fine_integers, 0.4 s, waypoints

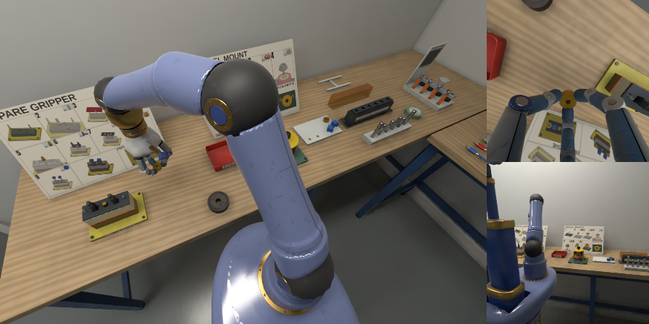R 438 301 136, -1 -1 -100, -12 99 -1, 20, tips 0 -18 146, 16 9 146, -15 8 147. Base. Head -14 54. Camera 11 133 666, 57 -14 -81, -24 -97 0
43802,30062,13584,1943,-31228,190,2021,0,-1839,14645,1611,937,14641,-1507,845,14682,0,0,0,-2456,9430

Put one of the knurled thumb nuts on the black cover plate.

39003,38889,13674,2788,-31150,92,507,0,-1138,14345,776,496,14268,-695,286,14280,1,-1,0,-2451,9431
